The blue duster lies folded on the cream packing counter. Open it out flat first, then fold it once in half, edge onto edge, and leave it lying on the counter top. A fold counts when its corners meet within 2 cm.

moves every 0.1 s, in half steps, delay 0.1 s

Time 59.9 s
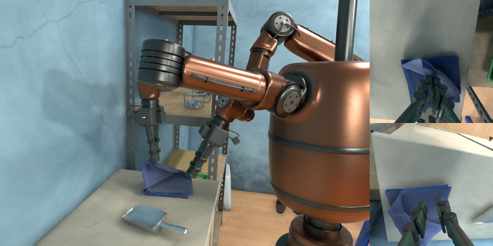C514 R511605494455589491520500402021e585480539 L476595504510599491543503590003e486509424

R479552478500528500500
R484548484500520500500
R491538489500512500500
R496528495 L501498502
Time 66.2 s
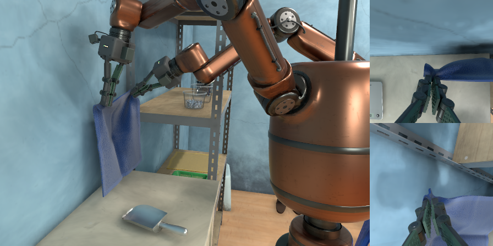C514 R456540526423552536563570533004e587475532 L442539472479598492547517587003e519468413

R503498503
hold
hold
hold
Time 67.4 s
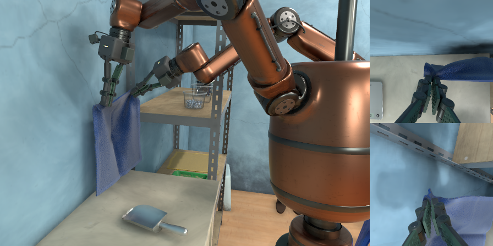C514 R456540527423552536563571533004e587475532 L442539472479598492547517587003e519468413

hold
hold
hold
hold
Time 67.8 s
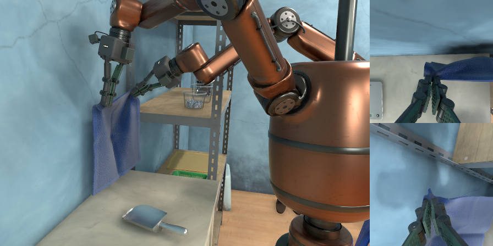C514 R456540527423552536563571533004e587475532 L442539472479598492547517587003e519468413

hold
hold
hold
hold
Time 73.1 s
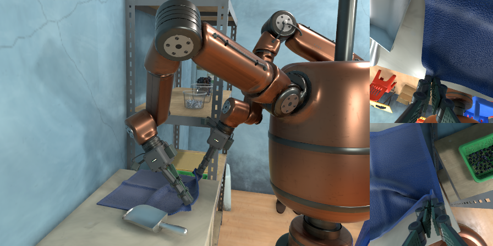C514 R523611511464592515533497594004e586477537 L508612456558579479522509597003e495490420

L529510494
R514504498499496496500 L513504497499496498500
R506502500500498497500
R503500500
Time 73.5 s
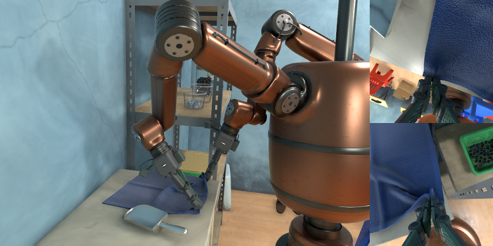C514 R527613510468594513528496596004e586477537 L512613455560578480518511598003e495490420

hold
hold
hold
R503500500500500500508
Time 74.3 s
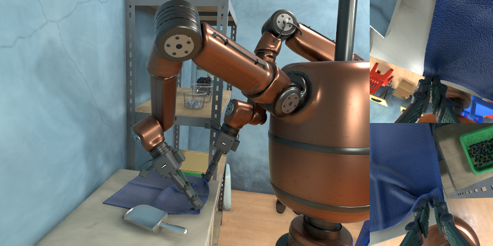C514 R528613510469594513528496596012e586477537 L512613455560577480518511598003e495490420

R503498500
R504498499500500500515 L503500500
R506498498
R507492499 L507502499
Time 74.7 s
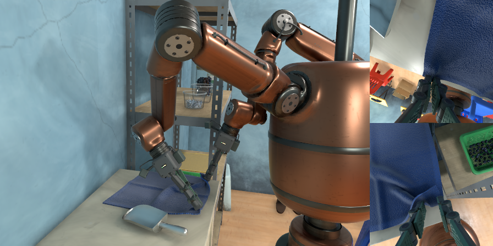C514 R528613510469594513528496596031e586477537 L512613455560577480518511598003e495490420

R510484499 L513502497499500498500
R512474498 L519504495497500497506
R514464498 L525506492499500496500
R516462497497498500500 L526506491499500496516
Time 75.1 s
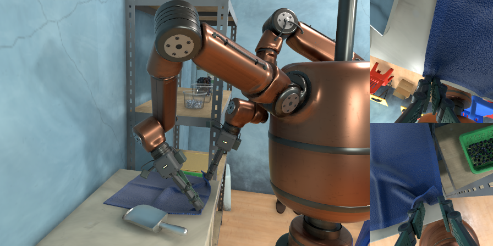C514 R529610510468594513528496596031e588474537 L514614455561577480518512598007e495491420

R517464499496496498500 L523506493
R516468500496494498500 L516504494499500498517
R517474501495490497500e520472514 L509500498
R513478502495490497500 L504492499
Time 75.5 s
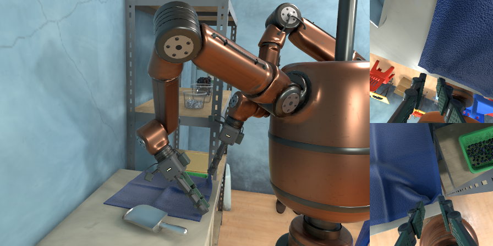C514 R531605510469594511526497596031e591469539 L517615454562576479518512598030e495491420

R513484502495492497500 L503478500502500499500
R508488504496494498500 L503460500506502500500
L502444499513504502500
R503496500 L503438497518504503500
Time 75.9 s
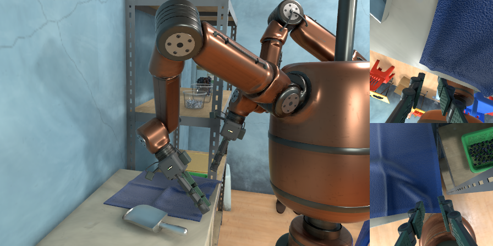C514 R533602510470595507522500598031e593467541 L518611454562576480519510598030e497486420

L503446497519504505500
L503460497517504501500
hold
L500488500506502500500
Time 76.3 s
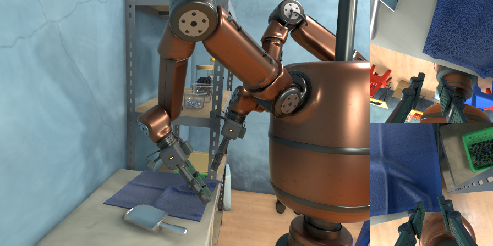C514 R533602510470595507521500598031e593467542 L518604453560579486521502598030e504477419

hold
hold
hold
hold
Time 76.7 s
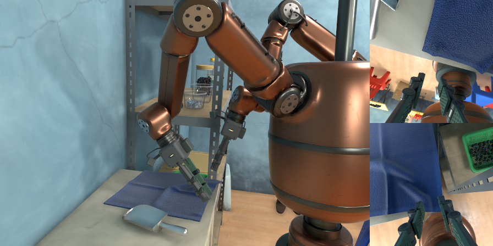C514 R533602510470595507521500598031e593467542 L518603453560579487521500598030e505476419

R497520497 L493520504499500498500
R493542495 L485540507
R491568492 L476564512499500496500
R485580492 L472576513
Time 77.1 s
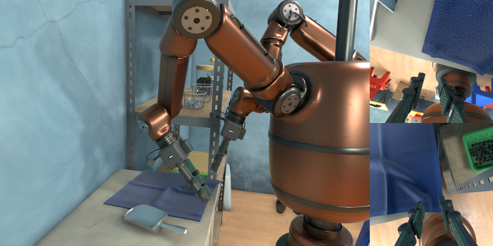C514 R533605510470595507521500598031e590471542 L517606454560579487521500598030e501481420

R491570492 L478568511
R493552495 L490550506
R500528497 L497528503
hold
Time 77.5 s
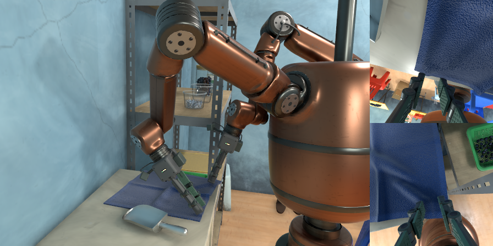C514 R531616508470595507521500598031e586480542 L513616455562577486521500598030e495490420

hold
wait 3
R500502500
L503502500
hold
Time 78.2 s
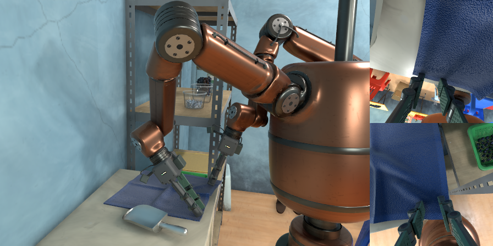C514 R531617508470595507521500598031e585480543 L513617455561578487521500598030e495491420

L503500497
R500500503 L505500490
R500500506500500500504 L507500484
R498500510 L509498477
R498500510500500500505 L509496474
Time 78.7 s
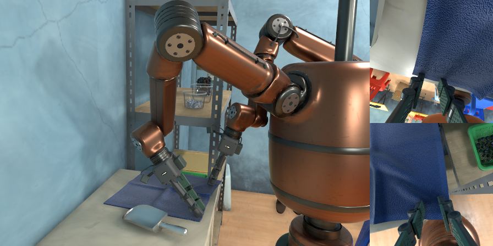C514 R531617509470595507521500598033e585480543 L514617454561578487521500598030e496490420

R498500510 L508496475
R498500507 L509496479
hold
hold
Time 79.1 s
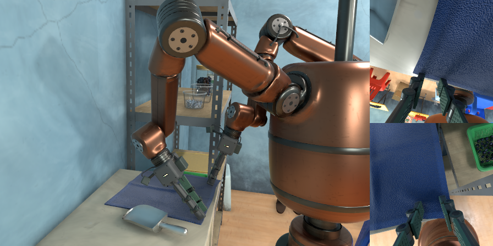C514 R530617510470595507521500598036e586480544 L515616450561578487521500598030e497487420

hold
hold
R503492500500500500493 L498492501
R504484499 L498484501
R507478499 L498480504
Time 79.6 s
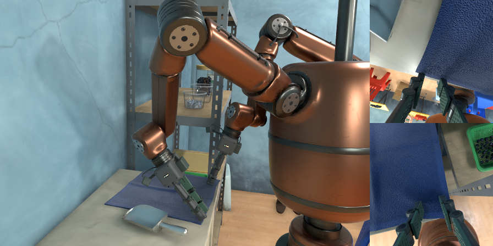C514 R530616510470595507521500598034e586479544 L515616450561578487521500598030e497487420

R510476499 L498478504
R508482501
hold
L500496503
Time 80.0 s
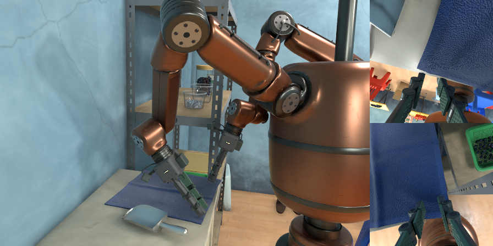C514 R532613510470595507521500598029e587477544 L515613450561578486521500598030e498485420

hold
hold
hold
R504502499500504500500 L503504500500504500500
R507508496500508503500 L503508500500508500500
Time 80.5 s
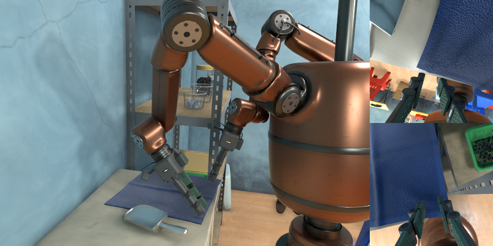C514 R532613510470595507521500598029e587477544 L515613451561578486522500598030e498485420

R509514495500512503500 L504514502500512500500
R509520495501512504500 L504518502500512500500
R507520496501510502500 L501520502
R506518498 L502518499
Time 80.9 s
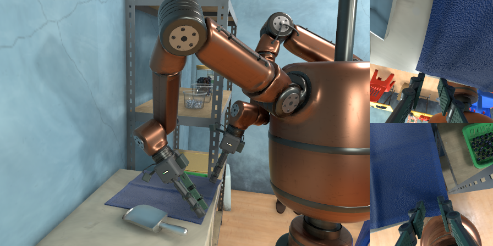C514 R533616510469595509527500596029e586479544 L515615451561578483527500596030e497488420

R503512500
hold
hold
hold
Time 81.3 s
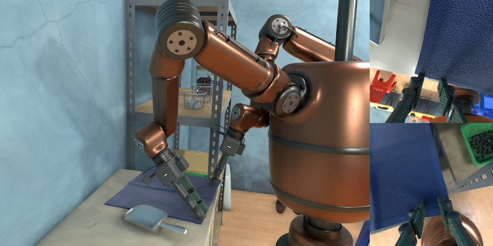C514 R533617509469595509528500596029e585480544 L515617451561578483528500596030e496489420

L501502502
hold
L503502500
R500504500
R500504500500500500495 L503502500500500500493
R500504497 L503502503
R499504496500500500490 L505504506500500500490
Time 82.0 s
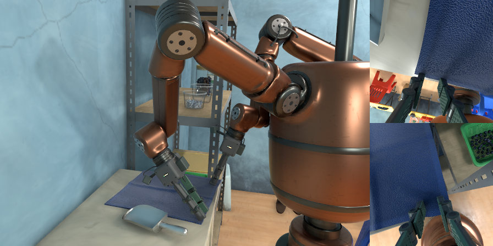C514 R533617509469595509528500596024e585481544 L515617451561578482528500596025e496489420

R499504493 L504502507
R499502493500500500490 L504502507500500500491
R499502493 L505502509
R499504493500500500493 L505504509500500500492
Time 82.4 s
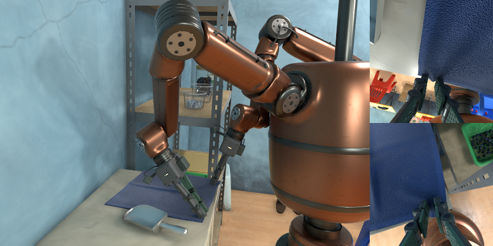C514 R533617508469595509528500596011e585481543 L516617452561578482528500596011e495490420

R496504493500500500495 L505502509500500500494
R498502494
L504502505
R499502498 L504504502
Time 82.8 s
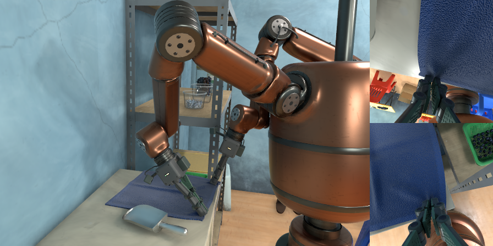C514 R532617507469595509528500596004e585481542 L516617453561578482528500596003e495490420

hold
hold
R500492500 L503492500
R499480498 L503480500
R499458498 L502458499
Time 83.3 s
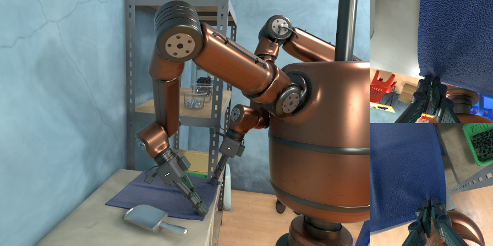C514 R532617507469595509528500596004e585481542 L516617453561578482528500596003e495490420

R497438500 L502438499
R497418500 L500418497
R497406500500498500500 L500404497
R496394498 L500394497
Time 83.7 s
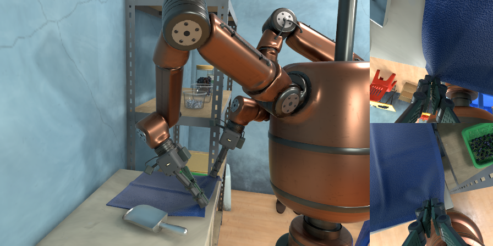C514 R532606507469595509528500596004e590472541 L516606453560578483528500596003e501481420

R496386498e554420496 L500386497
R497384500e555426503 L499384498
R499386498e554434512 L499384498
R497392497e548448523 L499392498
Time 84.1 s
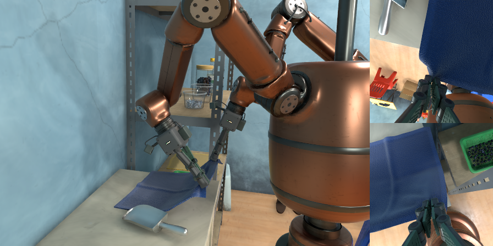C514 R531589507469595509528500596004e598461542 L516589452560578483528500596003e512469419

R496400498e542458525 L499400498
R497418500 L497420500e550472484
R497440500 L499440498e536486480
R500464500 L500464500
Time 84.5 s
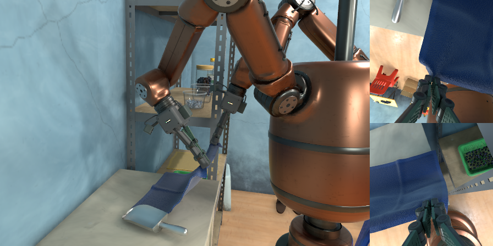C514 R530575507469595509528500596004e604455545 L516575452560578483528500596003e521463417

hold
hold
hold
hold
hold
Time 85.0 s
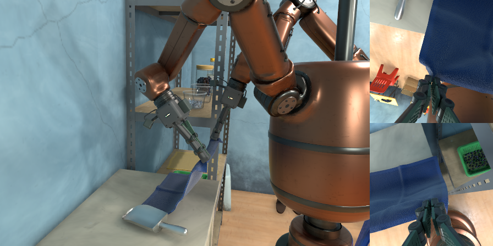C514 R530573507469595509528500596004e604454546 L516573452561578483528500596003e522463416

hold
R494506502 L493506504
R487516506501500502500 L482514507
R471532512501500504500 L466530516501502502500
R457546518 L451544520
R444556524501500507500 L437556527501500504500
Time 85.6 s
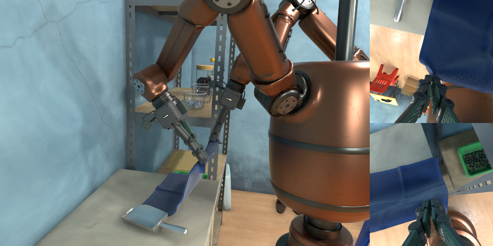C514 R528576508468594509528500596004e602457545 L513576453560578482528500596003e517466416

R434562524501500507500e456550485 L428564529501500504500
R422568529502500509500 L418570533502500506500
R415570530503500510500 L411574531502500506500
R412574529505500512500 L408576530502500506500
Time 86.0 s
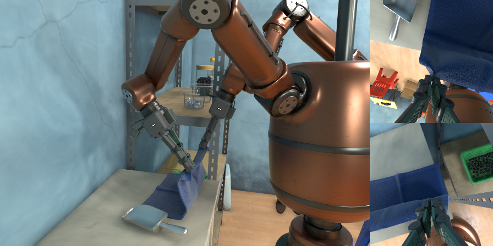C514 R518585511465593510528500596004e594465543 L502585458559579483528500596003e506477418

R414576528503500513500e448574479 L410578529501500507500
R424576525503500513500e452572477 L420578526501500507500
R434572521503500513500e459568479 L433572523501500507500
R452560514e469556485 L450560516502500506500
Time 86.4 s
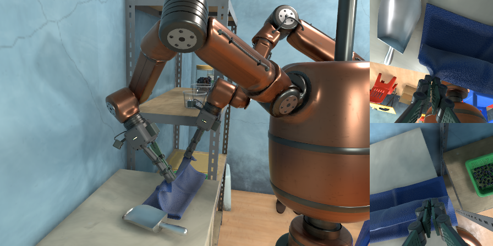C514 R505597515460591512528500596004e587476540 L488597462557580483528500596003e495490420

R467544510 L466544513502500506500
R481524505500500506500 L482526507
L493512504
R497504503500500503500
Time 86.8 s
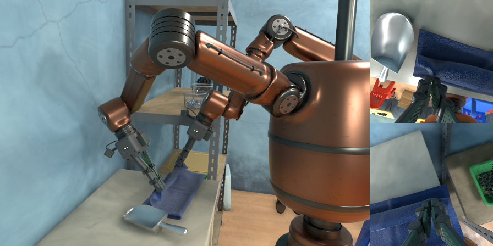C514 R499604517457589513528500596004e584482539 L482604464556582484528500596003e492495421

hold
hold
hold
R510488497 L509490498
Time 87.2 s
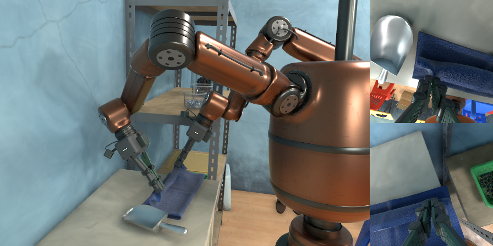C514 R499604517456589513528500596004e584482539 L482604464555582484528500596003e492495421

R520478493 L519478495
R538456489500500497500 L538458489
R555442485499500496500 L557442484
R574432479499500493500 L576432478
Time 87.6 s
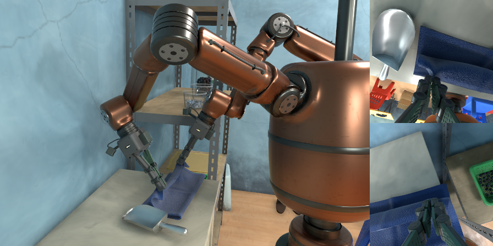C514 R503600516457589513528500596004e586477540 L486600463555582484528500596003e495489420

R586432475498500491500e548422504 L587430473
R595440473497500490500e548426501 L596438471
R596454471497500490500 L599452469
R589478472 L592476472
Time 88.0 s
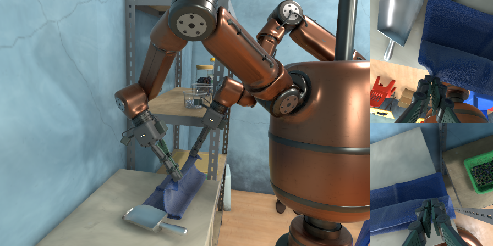C514 R516590512461591511528500596004e594465540 L500590458554582484528500596003e506475419

R574502479499500493500 L574500477
R542528488499500496500 L541526489
R504546499 L504544499
R463554512500500503500 L463552512
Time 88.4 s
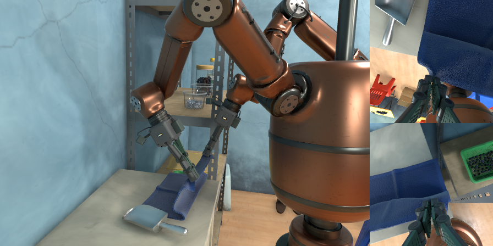C514 R525592509463592511528500596004e595464540 L508592456555582484528500596003e509472418

R431552521501500504500e462556495 L430550522
R413544527502500509500e462558493 L411544528
R407538529502500509500 L404540529
R411536528503500510500 L408538528
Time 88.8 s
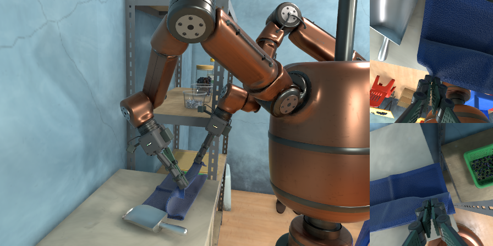C514 R513600513460591512528500596004e589472539 L497599459555582484528500596003e500483420

R421534524502500509500 L420538526
R439530520 L439532520
R456524513 L459524514
R476514509501500504500 L478514508
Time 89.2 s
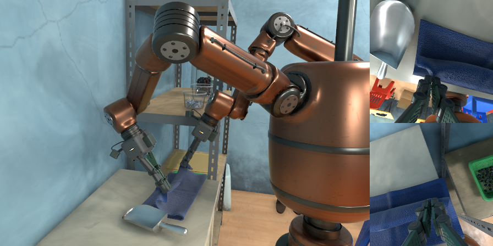C514 R503605516458590513528500596004e585480539 L486604463556582484528500596003e493493421

hold
hold
L500500500
hold
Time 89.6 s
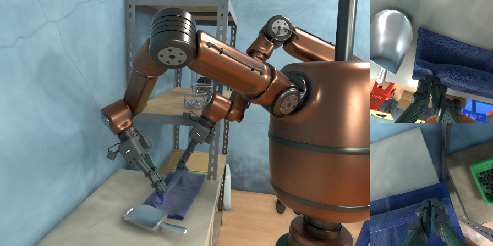C514 R501606516456589513528500596004e584482539 L485605463555582484528500596003e493494421

hold
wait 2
R498504501 L498504501
R496510501 L496512501
R491522502 L490522503
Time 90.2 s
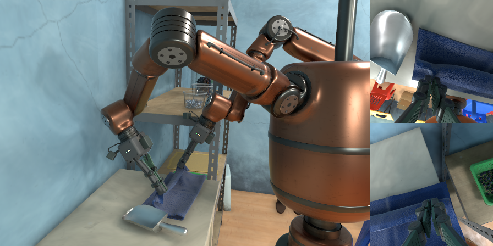C514 R501606516456589513528500596004e584482539 L484606463555582484528500596003e492495421

R485530504 L485532504
R482536507 L482534507
R480534507 L481534508
R484528506 L482526507
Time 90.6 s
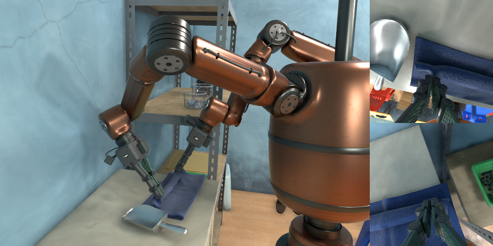C514 R499611517457589513528500596004e582487539 L482611464555582484528500596003e490500422

R487518503e491526508 L485520504
R493512504e493520511 L491510502
hold
hold
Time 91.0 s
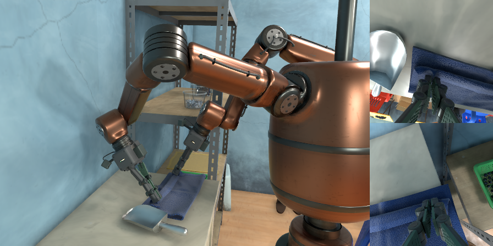C514 R497614518456589513528500596004e581491540 L480613464555582484528500596003e488503422

hold
R500498500
hold
R500498500500500500509 L501500502500500500509
hold
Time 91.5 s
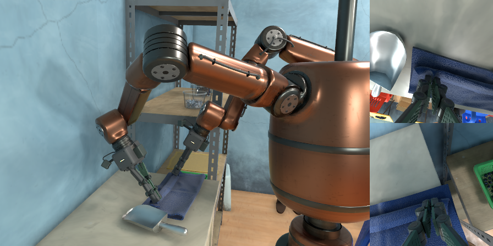C514 R496614518456589513528500596004e581491540 L480613464555582484528500596005e488503422

hold
L500498500
R503498500500500500512 L500498500500500500513
hold
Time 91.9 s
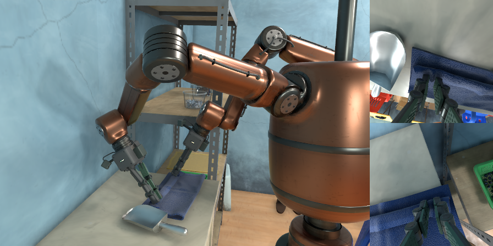C514 R496614518456589513528500596017e581491540 L480614465555582484528500596016e488503422

hold
hold
R500498500500500500505 L503496500500500500504
R500494500 L501494502
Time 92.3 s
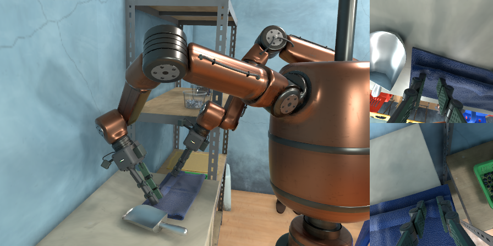C514 R497613518457589513528500596029e581491540 L480613465555582484528500596029e488503422

R500488500500500500505 L500486500500500500504
R498472501 L498472501
R498456501500500500506 L496456501500500500506
R498434501 L498434501
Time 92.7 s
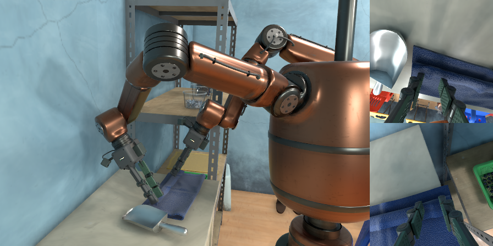C514 R496610518456589513528500596038e581489541 L479610465555582484528500596037e489501422

R503416500500500500505e525442505 L501416502500500500505
R509402498e532430507 L510402497
R519398495e536426506 L519398495
R522412492 L523412493
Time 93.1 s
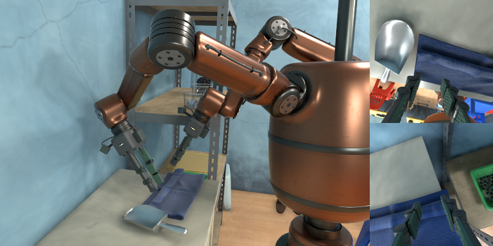C514 R497597518456589513528500596043e586479542 L480597464555582484528500596042e494492421

R520434493 L522434495
R515460496 L513460497
L507480499
hold
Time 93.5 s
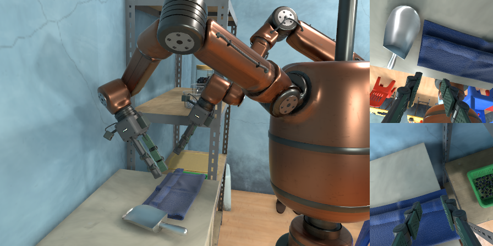C514 R500589517456589513528500596043e589473543 L482589464555582484528500596042e498486420

hold
hold
hold
R506514495500500503505 L506512500501500504505
R512530487501500504510 L514530501503500510511
